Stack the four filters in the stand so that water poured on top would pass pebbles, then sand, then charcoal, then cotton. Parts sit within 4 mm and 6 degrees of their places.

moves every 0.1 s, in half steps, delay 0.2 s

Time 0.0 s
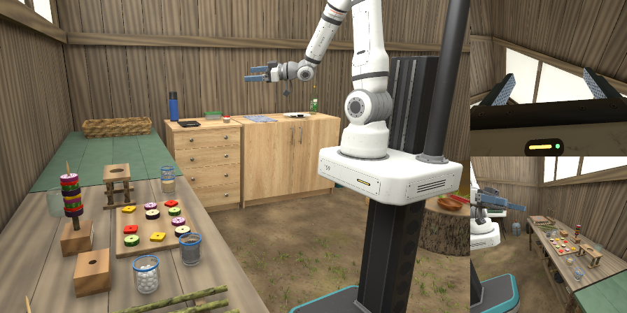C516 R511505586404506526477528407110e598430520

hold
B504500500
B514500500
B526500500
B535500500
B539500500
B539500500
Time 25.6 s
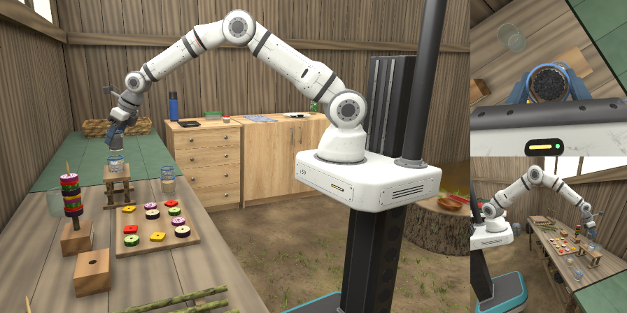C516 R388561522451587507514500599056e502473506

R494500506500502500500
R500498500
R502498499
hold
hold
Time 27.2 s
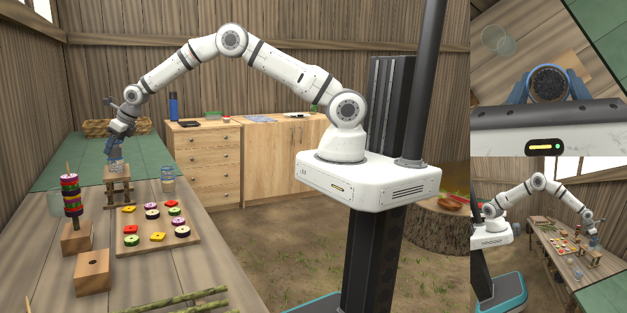C516 R386572524450586508515500599056e497480508

R500514500
hold
hold
R502508499499500498516
R502502499
hold
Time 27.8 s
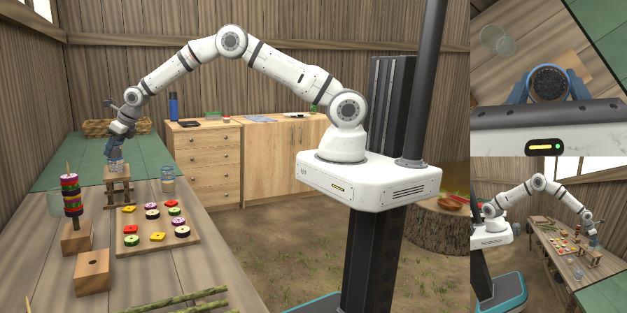C516 R386573524450586508515500599056e497480508

R500498500500500500500
hold
hold
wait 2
R526496497500500500510
R553492494
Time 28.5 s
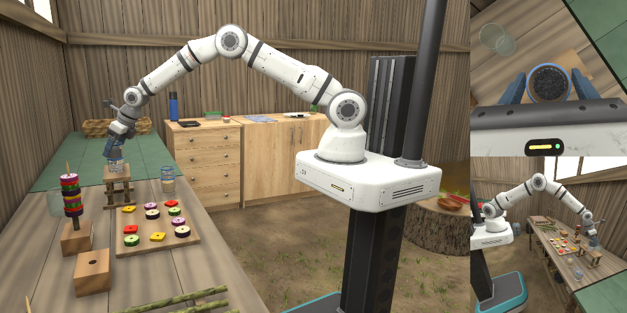C516 R386573524451587507515500599072e497480508

R578498496
R590510501500502500500
R590524510500504500500
R588532518501506502500
R585540526501508502500
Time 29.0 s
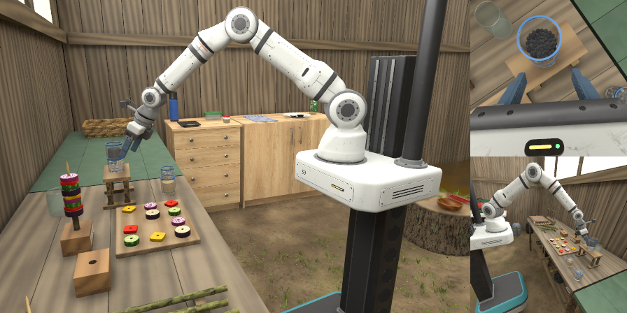C516 R406575524450586508517500599072e507466507

R581544531501508502500
R577548536501508502500
R573548538501508502500
R568552536500508500500
R557552533500508500500
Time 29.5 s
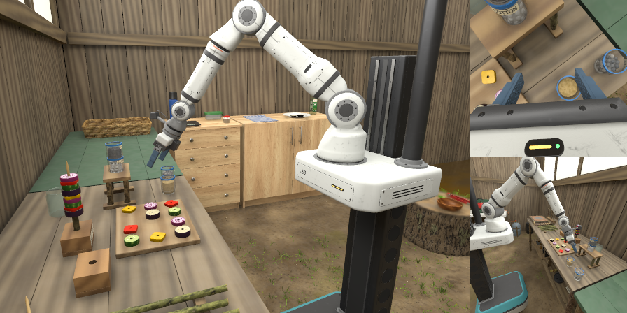C516 R430588534449585513524500597082e511462512

R537546525500508500500
R520536516
R509520509
hold
hold
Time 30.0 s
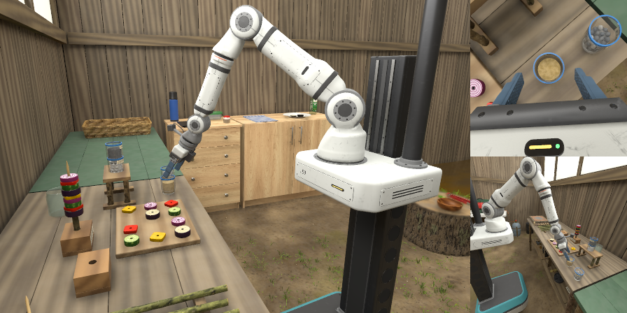C516 R437598539449585515528500596082e509466517

hold
R488518502
R478536505
R472546506
R473544508500500500487
R479536507
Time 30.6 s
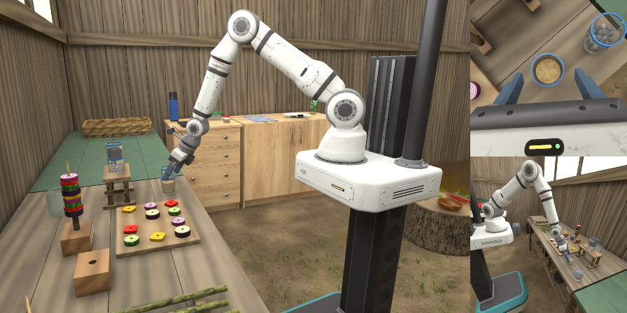C516 R434603539450585515528500596082e505472518

R484526504
R490514503
hold
hold
R502498499501500502482
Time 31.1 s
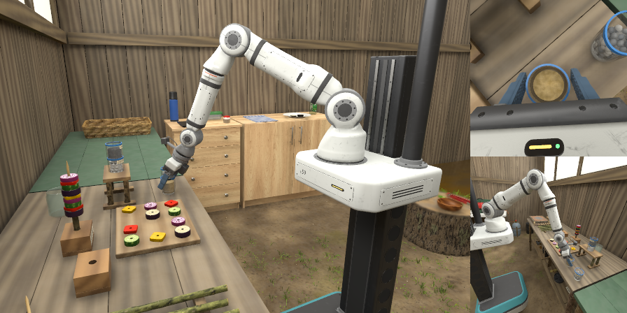C516 R429610541450585515528500596069e501478519

hold
R500500500500500500500
hold
hold
R500500500500500500493
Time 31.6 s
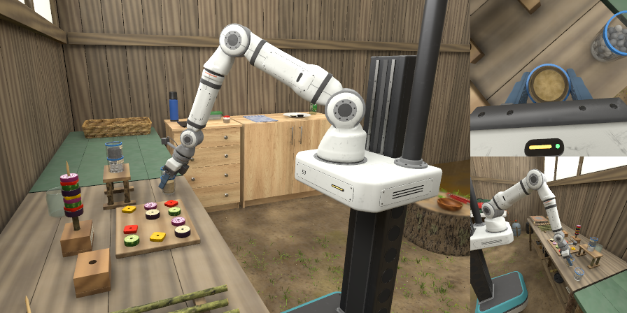C516 R429610541449585515528500596056e501478519

R500500500500500500504
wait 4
R495474498
R491444496
R485420494500498500500
R480410493
R472406490500496500500
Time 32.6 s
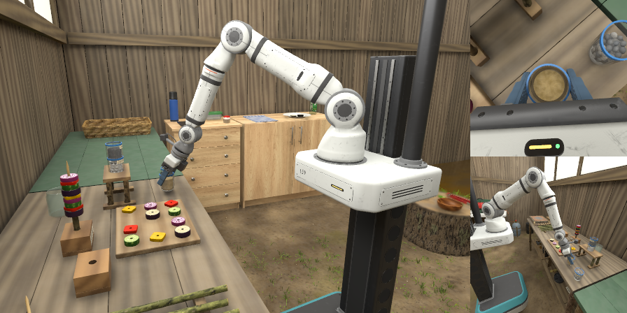C516 R428602540449585515528500596056e505472517

R468406488
R465408487500496500500
R463408486500496500500
R457410485500496500500
R454414482500496500500
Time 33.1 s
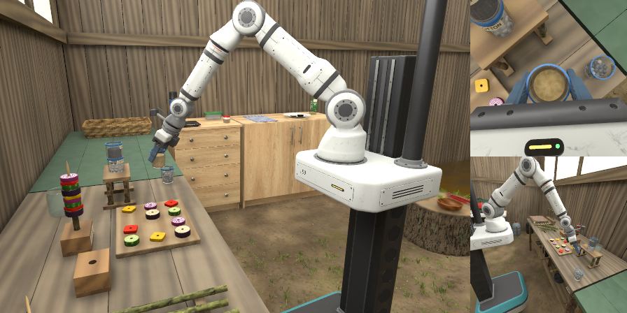C516 R420578537449585513525500597056e513460513

R448420480500496500500
R443424479501494502500
R435430476501494502500
R428442473500494500500
R423460472500494500500
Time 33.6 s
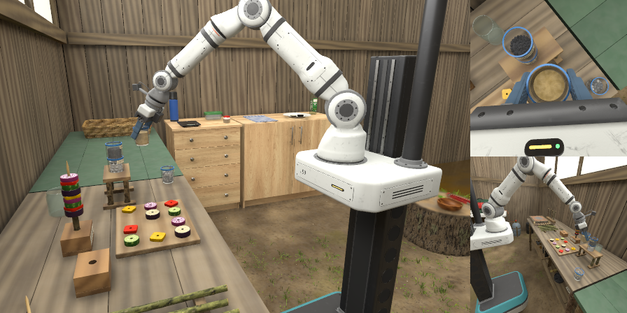C516 R406555532448585511521500598056e514459509

R426474472498494501500
R442488477499494503500
R459498484501496502500
R480502493
hold
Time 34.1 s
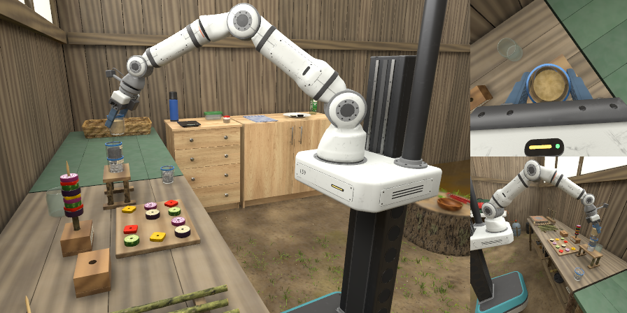C516 R388548525448585508515500599056e505469506

hold
hold
R500498500
hold
R502508499
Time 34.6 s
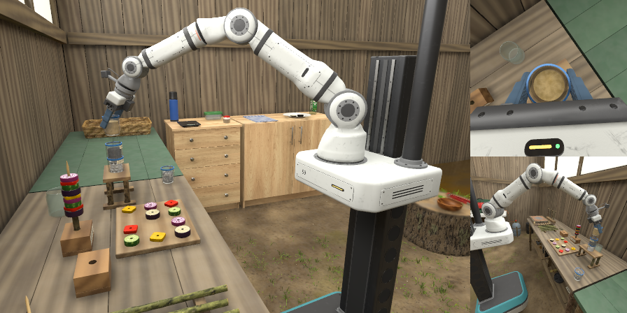C516 R386548524448585508515500599056e504469506

R502528499
R500538500
R500532500
R503522501
R503518501
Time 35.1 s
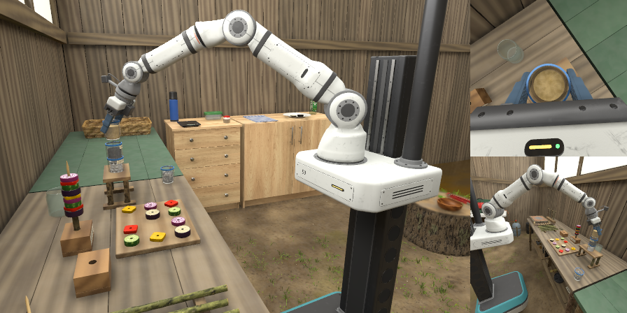C516 R386554524448585508515500599056e503471507

R500518500
R500516500
R500514500
R500518500
R500516500
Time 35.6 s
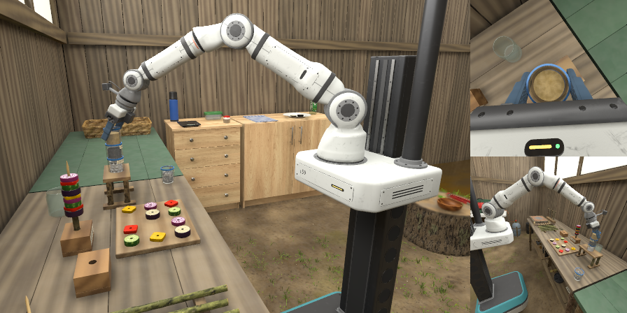C516 R386559524447585508515500599056e501473507

R500514500
hold
hold
R500508500499500498516
R500502500
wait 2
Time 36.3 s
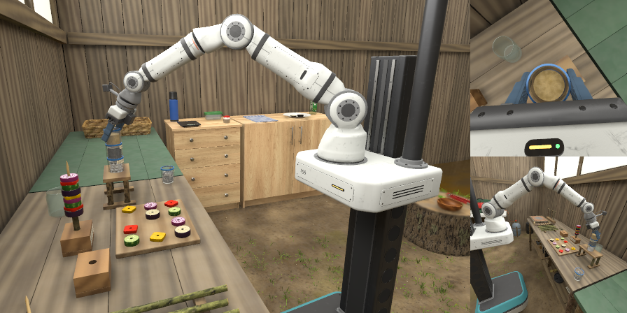C516 R386560524448585508515500599062e501473507

R503498501
hold
hold
hold
R526494497500500500510
R553492494
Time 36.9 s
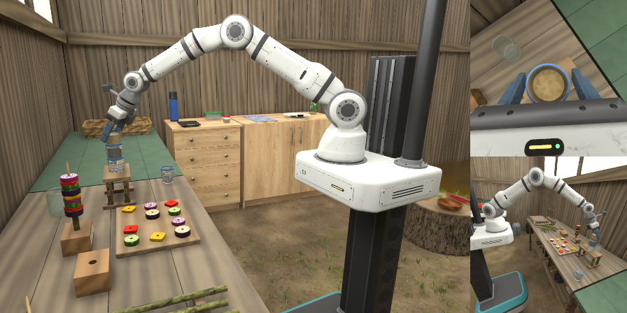C516 R386560524448585508515500599072e501473507

R578492496
R590502501500502500500
R589518517500506500500
R584530532500508500500
R566542550500510500500
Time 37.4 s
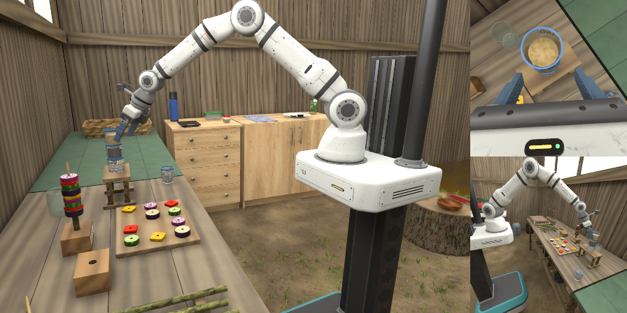C516 R403560524447584509516500599082e513459507

R548548567500512500500
R531554577500514500500
R521554580500514500500
R522556577500512500500
R528558571501512502500
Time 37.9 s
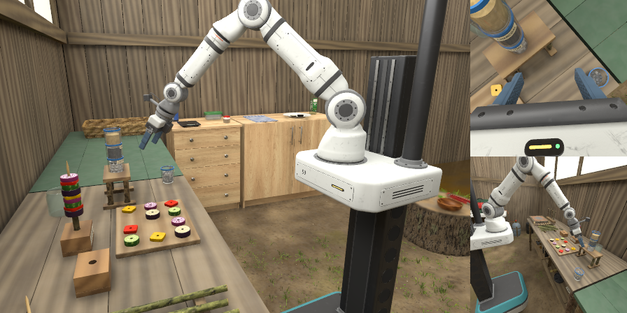C516 R418572540448584514527500596082e513460515

R537564564501512502500
R542564559501512502500
R539564559500512500500
R529558557500510500500
R517544548500508500500
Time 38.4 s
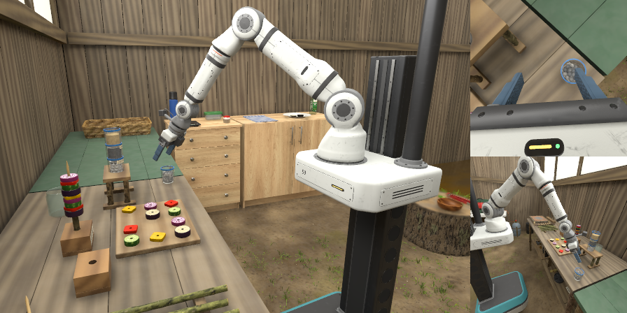C516 R426589558449584521538500593082e510468525

R509530534500506500500
R505516518
hold
hold
hold
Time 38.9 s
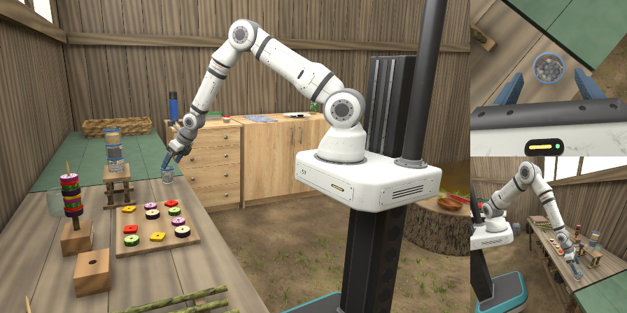C516 R430598567450584523543500590082e508474530

R489516504
R478534510
R473546513
R474544512500500500487
R480536509
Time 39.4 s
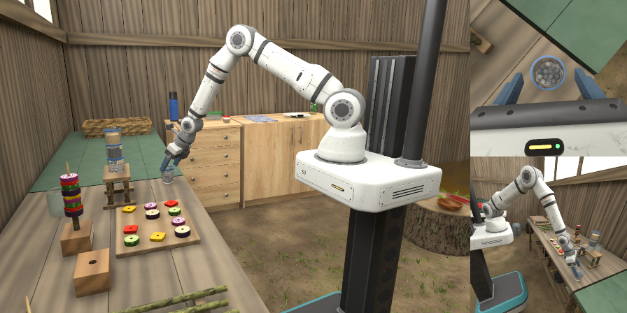C516 R426604569451584523543500590082e505480532

R485526506
R493512504
hold
hold
R500500500500500500482
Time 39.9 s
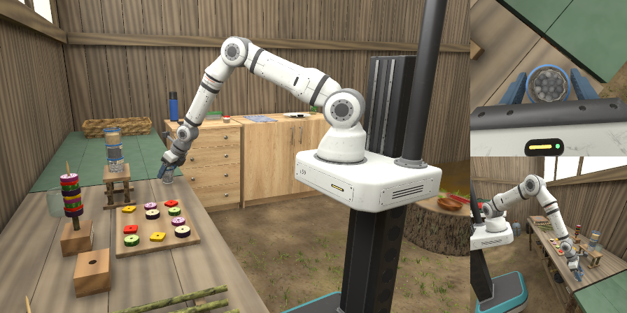C516 R423610571451584523543500590069e502486533

R500500500
hold
hold
hold
R500498500500500500492
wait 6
R499468498
R498436496
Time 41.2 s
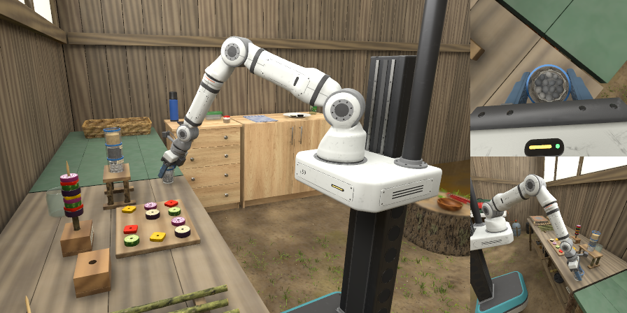C516 R422610571451584523543500590056e502486533

R492414486500498500500
R484406475500494500500
R475404466500492500500
R471406459500492500500
R469408456500492500500
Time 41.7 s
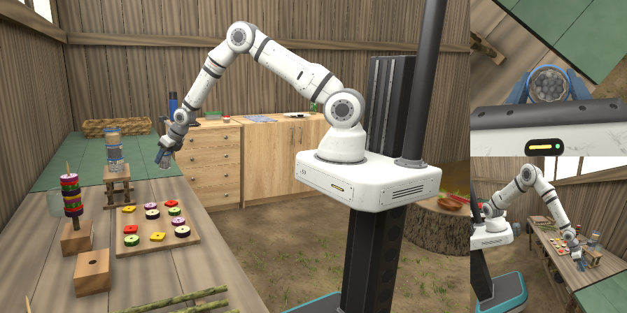C516 R419588566450584522540500592056e508472527

R469408456500492500500
R468408458500492500500
R469406460500492500500
R466406464500492500500
R465408462500492500500
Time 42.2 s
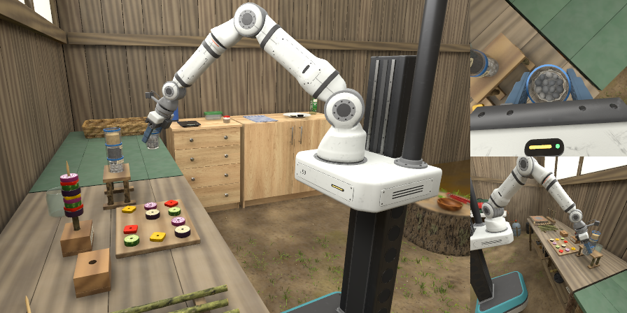C516 R411563554448584518533500595056e514462519

R459412459500492500500
R453420453500492500500
R448434442500490500500
R442448431500488500500
R442462427501488502500
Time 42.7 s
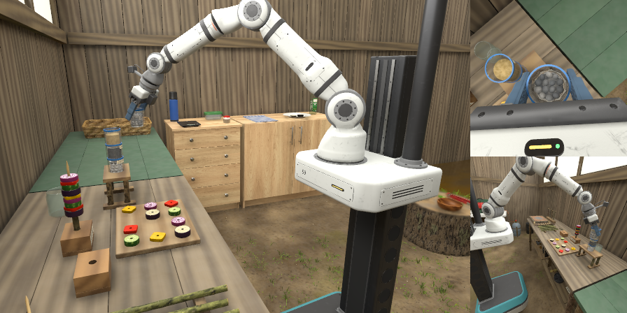C516 R399541542448584514525500597056e514459512

R444474428499488503500
R457484442498490501500
R472492461500492500500
R487496480
hold
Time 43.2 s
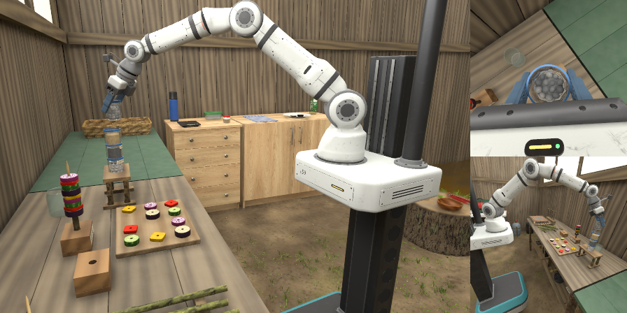C516 R386535525446584509515500599056e507465506

hold
hold
hold
hold
R502518499
R502536499
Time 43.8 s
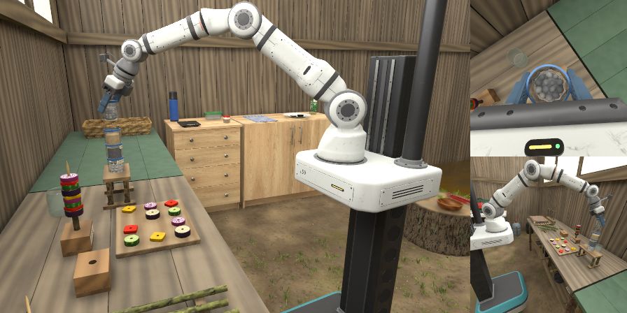C516 R386535524446584508515500599056e507465506

R500538500
R500528500
R503522501
R502518499
R500516500
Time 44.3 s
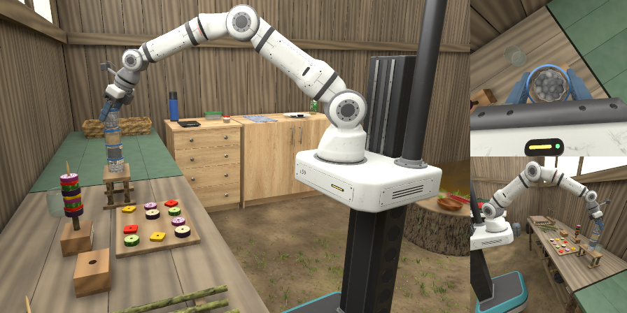C516 R386543524446584508515500599056e506467506

R500516500
R500516500
R500520500
R500516500
hold
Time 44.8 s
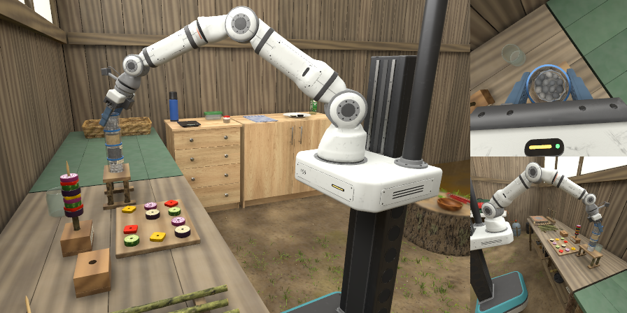C516 R386546524445583509515500599056e505468506

hold
R501508502500500500516
R503502501
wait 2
R500498500
hold
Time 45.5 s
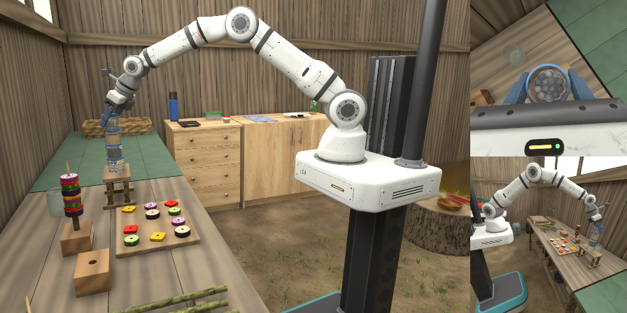C516 R386547524445583508515500599069e505468506

hold
hold
R529492495500500500510
R559482491
R584470486
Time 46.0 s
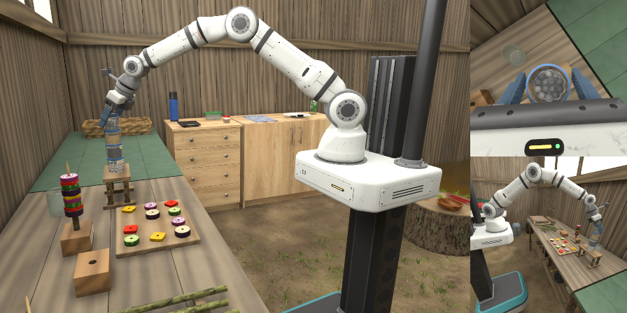C516 R388546524446584508515500599072e507466506

R594468485
R594466485
R588464486
R569472489
R546482493
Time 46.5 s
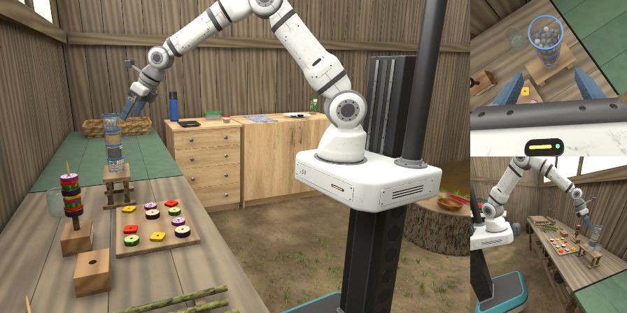C516 R412538520445583509515500599082e526447503

R521492497
R506496499
hold
R500500500
hold
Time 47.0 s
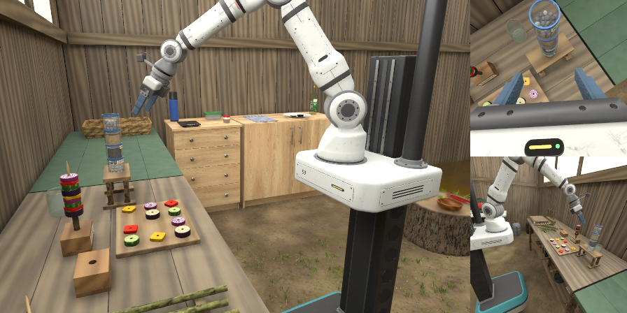C516 R418535519445583509515500599082e532444502

hold
hold
R500502500
hold
hold
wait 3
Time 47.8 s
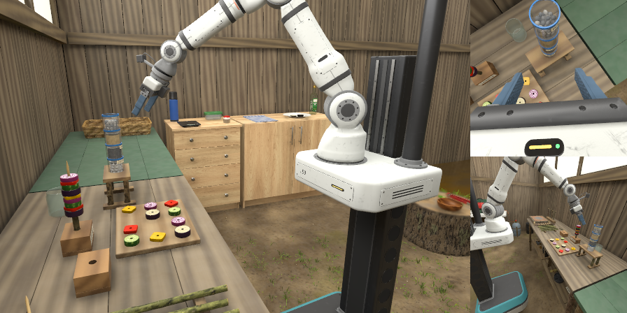C516 R418535519445583509515500599082e531444502

hold
hold
hold
hold
hold
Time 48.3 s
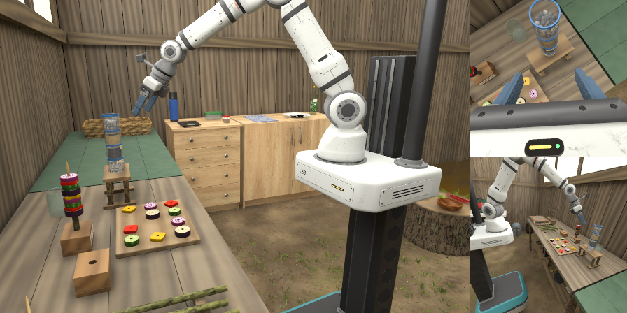C516 R418535519445583509515500599082e531444502

done
